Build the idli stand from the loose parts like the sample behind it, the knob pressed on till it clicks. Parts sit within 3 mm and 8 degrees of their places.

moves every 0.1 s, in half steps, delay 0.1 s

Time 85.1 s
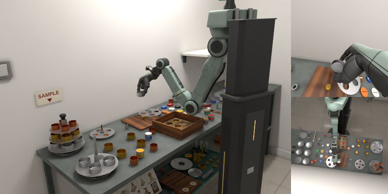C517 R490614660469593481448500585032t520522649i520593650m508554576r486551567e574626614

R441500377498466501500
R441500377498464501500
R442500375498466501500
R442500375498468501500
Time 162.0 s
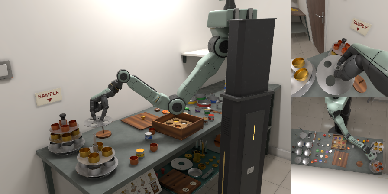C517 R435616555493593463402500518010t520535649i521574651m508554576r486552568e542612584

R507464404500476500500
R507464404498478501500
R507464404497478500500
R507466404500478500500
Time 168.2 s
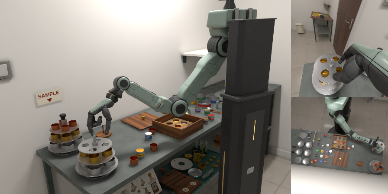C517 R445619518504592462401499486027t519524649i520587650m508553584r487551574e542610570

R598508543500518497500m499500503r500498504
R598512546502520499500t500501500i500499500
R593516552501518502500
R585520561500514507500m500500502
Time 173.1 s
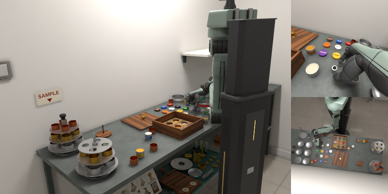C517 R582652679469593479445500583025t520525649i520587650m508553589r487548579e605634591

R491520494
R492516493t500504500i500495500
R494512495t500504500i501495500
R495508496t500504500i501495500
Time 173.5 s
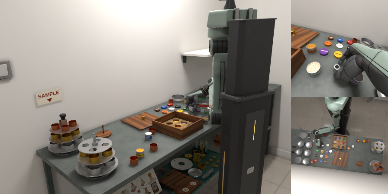C517 R580656678469593479445500583017t520531649i520581650m508553589r487548579e605634589

R497506500t500504500i501495500
R500506500t500504500i500495500
Rt500504500i500495500
Rt499504500i500495500
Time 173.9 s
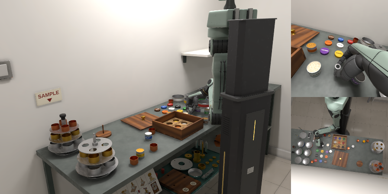C517 R580657678469593479445500583009t520536649i521576650m508553589r487548579e605634588

Rt500501500i500499500
Rt500505498i501495498m500500499r500500499
Rt501510497i502490497m500500496r500500496
Rt501513496i502488496
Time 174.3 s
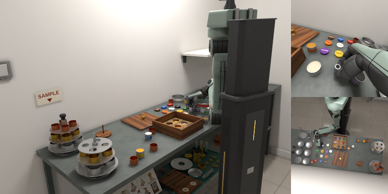C517 R580657678469593479445500583008t520537649i521574650m508553589r487548579e605634587

R500498500m500500496r500500496
R500484500i501488497m500500496r500500497
R500468500m500500496r500500497
R497448500i502488496m500500496r500501497
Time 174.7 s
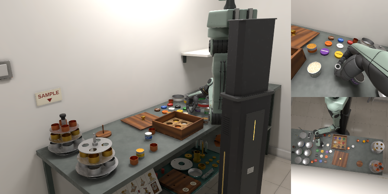C517 R580655678469593479445500583006t520538648i521573650m508553583r487548574e605634588

R490436497
R461440489500504500500m500500496r500501497
R431450479500508500500
R414462473500510500500m500500497r500501497
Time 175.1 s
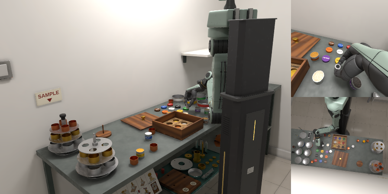C517 R574642676469593480447500585006t520537648i522573650m508553579r487550570e605634591

R411472472498512501500m500501497
R415476474500514503500
R421478475501514502500t501512497r500502499
R421478475501512502500
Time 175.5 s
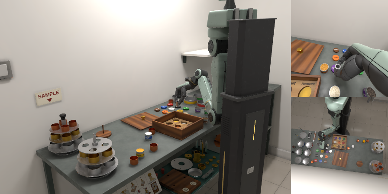C517 R555636670467593483455500589007t520537648i522573650m508554575r487550568e605634587

R422478477500512503500
R422478477500512503500
R421480470
R420482461
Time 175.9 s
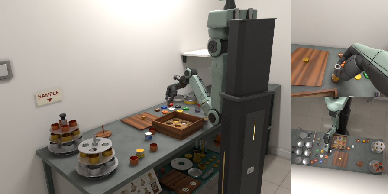C517 R537631665465593486463500593007t520537648i522573650m508554575r487552567e606634589

R423488446500492500500
R431494429500478500500
R435498419498470501500
R438500416498468501500
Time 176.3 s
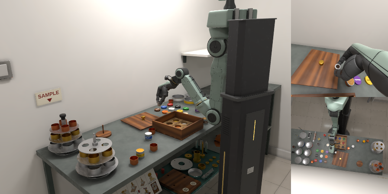C517 R521629651467593483454500589007t520537648i522573650m508554575r487552567e603634592

R445500411498470501500
R454500407498470501500
R459500403498468501500
R460500402498468501500
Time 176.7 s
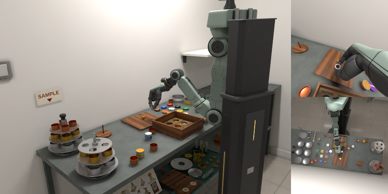C517 R509629631472593476435500576007t520537648i522573650m508554575r487552567e603634591

R462498404500470503500
R463496402500476503500
R466494400501478504500
R469490400502476506500
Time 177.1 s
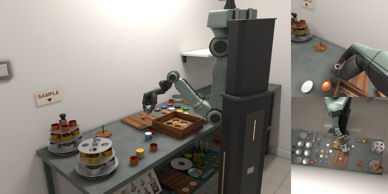C517 R501628609476593472421499562007t520537648i522573650m508554575r487552567e602634591

R469490400503474508500
R467490401502474509500
R467490401502472509500t502513497i501489497
R467490401503470510500
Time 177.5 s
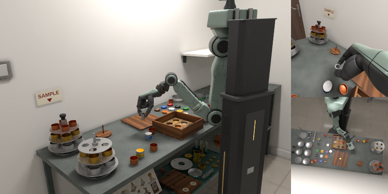C517 R494626587477593470412492546007t520537648i522573650m508554575r487552567e600634590

R466490400503470510500
R467492401502470509500
R467490401500472510500
R467490401500474510500
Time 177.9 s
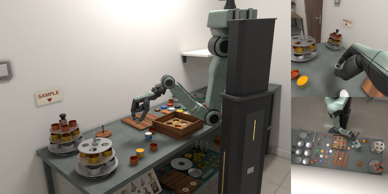C517 R487624564477592468404485525006t521538648i521574650m508554575r487552567e595634589

R464488404500476507500
R462484408498480504500
R461478429497488492500
R460470460496494478500
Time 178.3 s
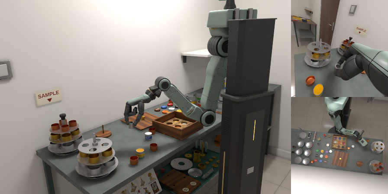C517 R479621543480591465402482510006t521538648i521574650m508554575r487552567e585632584

R453466471495500474500
R442466467499508478500
R434470450499518486500t500511497i502487496
R430478435499526496500
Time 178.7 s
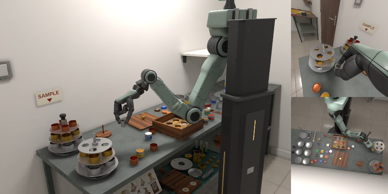C517 R468614535494593463401499514006t521538648i521574650m508554575r487552567e563624577

R428484429500532500500
R428484429500536503500
R428484432500534503500
R431486432501532502500
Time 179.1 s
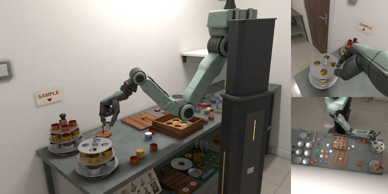C517 R452610519487593465407501537006t521538648i521574650m508554575r487552567e550614564

R441488442501526502500
R457492457500516503500
R475496477500508503500
R490498493
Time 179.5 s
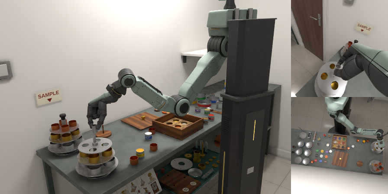C517 R441608508482593468414501551006t521538648i521574650m508554575r487552567e542603552

hold
hold
hold
hold
hold
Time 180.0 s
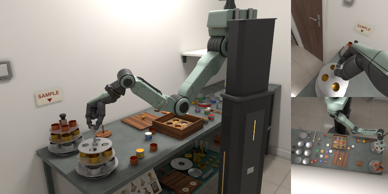C517 R440608508481593468414500552006t521538648i521574650m508554575r487552567e541602551

hold
R503500500501500502500
R503502500
R502508499501500502500
R500512500
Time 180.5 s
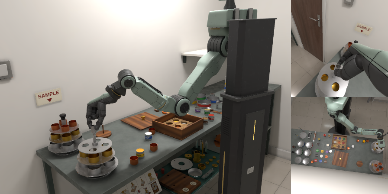C517 R440608508480593468414499552006t521538648i521574650m508554575r487552567e542602551

R500516500
R500516500
R500516500
R501512502
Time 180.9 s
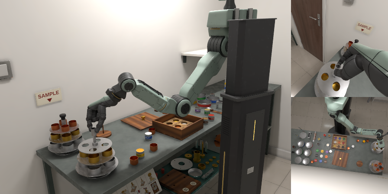C517 R440612508480593469414499552006t521538648i521574650m508554575r487552567e543604552

R501506502
Rt499511497
R502500499
hold
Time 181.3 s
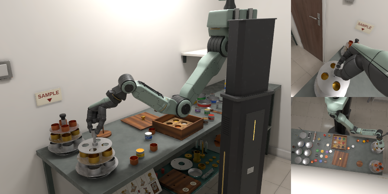C517 R440613508480593469414499552007t520538648i521574650m508554575r487552567e544605552

hold
hold
R500512500
R500526500
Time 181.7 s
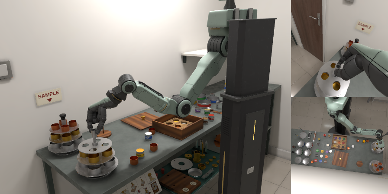C517 R440613507480593469414499552007t520538648i521574650m508554575r487552567e544605552

R501528502
R500520500
R500516500
R501514502
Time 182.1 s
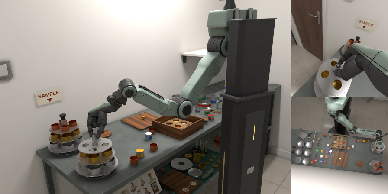C517 R440619507480593469414499552007t520538648i521574650m508554575r487552567e545606553

hold
hold
hold
Rt500506498i501493498
R500500500498500501500t500501500i500499500
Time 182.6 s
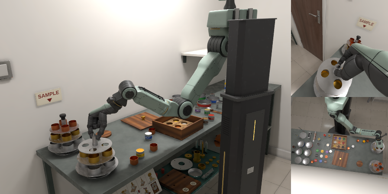C517 R440620508480593469414499552007t520538648i521574650m508554575r487552567e546607554

Rt500499500i500501500
R501498502
R500496500t500499500i500501500
R501494502i500501500
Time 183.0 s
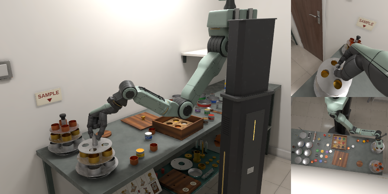C517 R440620508479592468414499552009t520536649i521575650m508554575r487552567e546607554

R508484514t500495500i499505500m500500501r500500501
R521476527t500492500i499508500m500500502r500498505
R540470532502494499500t500490500i499510500m500498509r500499506
R556474530503486498500t500489500i499511500m500499506r500499506
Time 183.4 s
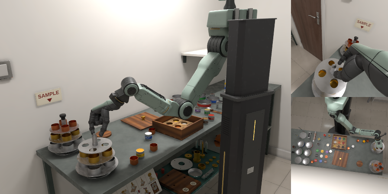C517 R443616511479592468414499551018t519530649i520582650m508554577r487551570e547608555

R570500522506478495500t500489500i499511500m500499508r500499506
R578530516508470494500t500491500i500509500m500500506r500498505
R577546512509466496500t500494500m500500506r500498505
R571550511509466496500
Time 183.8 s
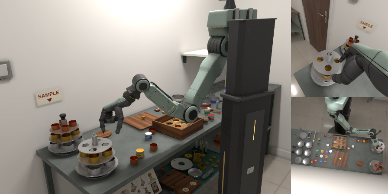C517 R459618516488594470406499535036t519518649i519594650m508552587r487549578e554616561

R566554510511468494500
R561556511510468497500
R556562507510466497500
R550570507510466497500
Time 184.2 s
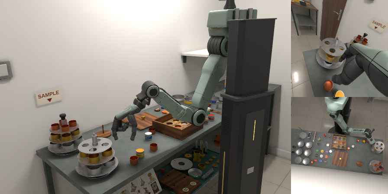C517 R474630519496597475401499510039t519516649i520595650m508553589r487548580e567624568

R540578507509470498500
R531580504507474500500
R517564502504482499500
R506544501503490500500
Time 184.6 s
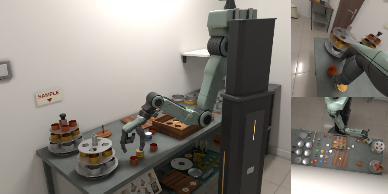C517 R482647520502598482401500488039t519516649i520595650m508553589r487548580e577629575

R500522500
R500506500500498500500
hold
hold
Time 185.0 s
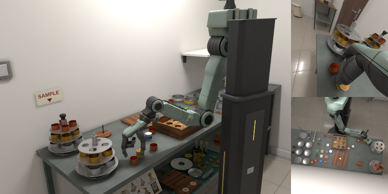C517 R482651520503598483401500485039t519516649i520595650m508553589r487548580e580630576

hold
R501512494t500506500i500496500
R501522489t500507500i500495500
R503524488i500495500
R501518489t500504500i500494500
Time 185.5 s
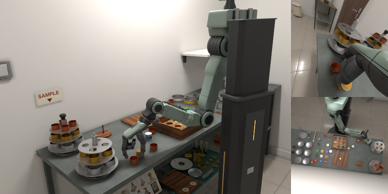C517 R483654519503598483401500485033t519521649i520592650m508553589r487548580e580630576

R502514493t500504500i500494500
R500508497i500494500
R500504500t500504500i500493500
R500502500t500504500i500493500
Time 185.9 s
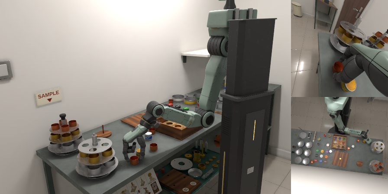C517 R483657517503598483401500485025t519525649i520586650m508553589r487548580e581630576

R500502500t501500500i500497500
Rt501504499i501494498r500500499
Rt501508498i502491497m500500497r500500497
Rt500511498i501489497m500500496r500500496
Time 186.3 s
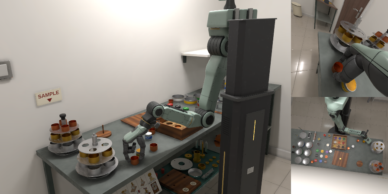C517 R483657517503598483401500485022t520526649i520582650m508553589r487548579e581630576

R500498500t500511498
R500484500m500500496r500500497
R500466500t501511498i501491498m500500496r500500497
R497448500500498500500m500500496r500500497
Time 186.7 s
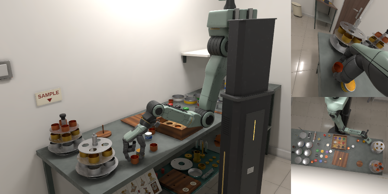C517 R483655517503598483401500485021t519527648i520582650m508553584r487548575e581630576

R493434498500494500500m500500496r500501497
R479418496500490500500m500500496r500501497
R466408496502486499500
R451408492502482499500m500501497r500501497
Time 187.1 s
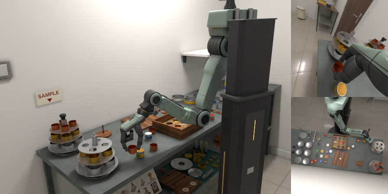C517 R480639517503598483402500479021t519527648i520582650m508553579r487549571e574628573

R439414489500480500500
R430420488500482500500
R425426484500480500500r500502498
R421430485500480500500
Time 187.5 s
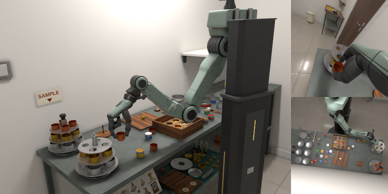C517 R466621514506599484406500465022t519527648i520582650m508554576r487550569e555618567

R419432486498480501500
R419432486498480501500
R419436484498480501500
R419448484498482501500
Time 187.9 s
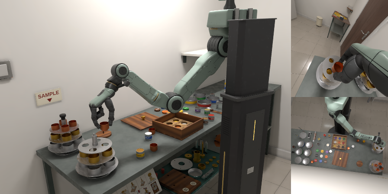C517 R448606511509599485413501451022t519527648i520582650m508554576r487552567e535602563

R421460485498484501500
R430494488498484501500
R441536489500484503500
R456570491500486503500
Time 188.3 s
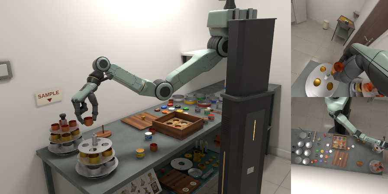C517 R432601508512598487421501439022t519527648i520582650m508554576r487552567e521583562

R475586494498488501500
R492588499498490501500
R500570500500494503500
R503546500500496503500
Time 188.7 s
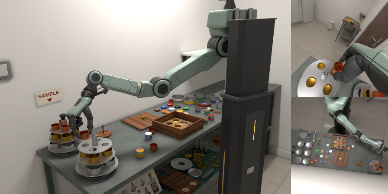C517 R427618507513598488427501432022t519527648i520582650m508554576r487552567e519580563

R502520499
hold
hold
hold
hold
